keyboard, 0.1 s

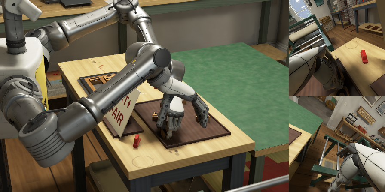R 99 661 1205, 0 100 0, 100 0 9, 104, tips 9 -10 133, 25 112 135, 7 113 135, -11 113 131. L 75 897 1551, -20 98 -5, -27 0 96, 35, tips 13 -15 134, 16 -86 135, 7 -47 80, -11 -43 71. Base. Camera 928, 0 44 90, 100 0 0

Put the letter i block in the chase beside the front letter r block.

L> x2 thumb 1 -2 0 index 0 3 0
